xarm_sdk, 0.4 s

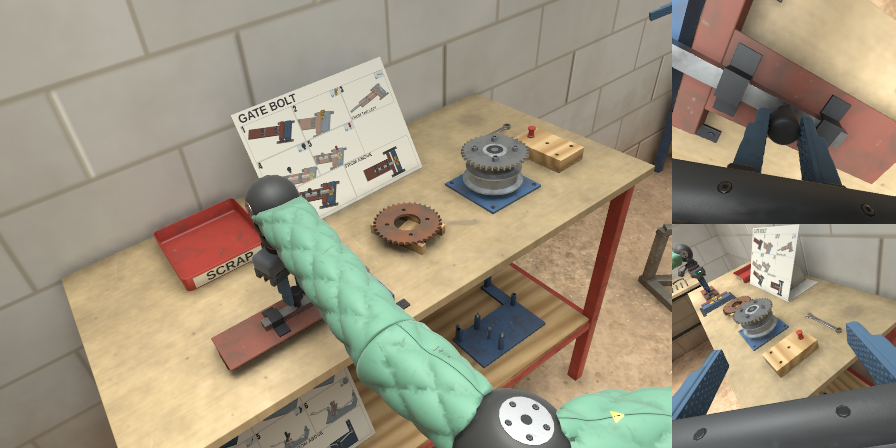R 565 -549 292, 74 62 -27, 62 -78 -8, 110. L 953 411 77, 0 0 -100, 9 100 0, 27. Base. Camera 423 875 767, 52 -59 -62, -81 -58 -12
right.set_servo_cartesian([565.0, -548.8, 292.3, -164.4, -73.8, 23.7])
right.set_gripper_position(850)
left.set_servo_cartesian([952.9, 411.1, 76.6, -179.9, -0.1, 174.7])
left.set_gripper_position(207)
base.move(0.0, 0.0, 0.0)

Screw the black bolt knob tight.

right.set_servo_cartesian([564.9, -548.7, 292.3, -164.6, -73.8, 24.0])
left.set_servo_cartesian([953.1, 411.2, 77.3, -180.0, -0.1, 174.7])
left.set_gripper_position(323)
